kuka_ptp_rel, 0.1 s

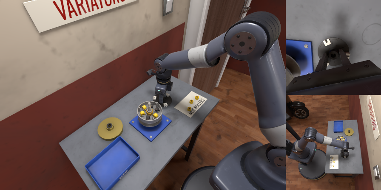R joints -12 45 76 0 59 -25, 560 109 30, 0 0 -100, 60 -80 0, 39. Torso joints 467. Camera 108 459 631, 63 -32 -71, -51 -86 -6

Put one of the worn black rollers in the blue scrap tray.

PTP_REL {A1 -0.02, A2 -0.45, A3 -0.19, A4 -0.02, A5 0.66, A6 0.03}
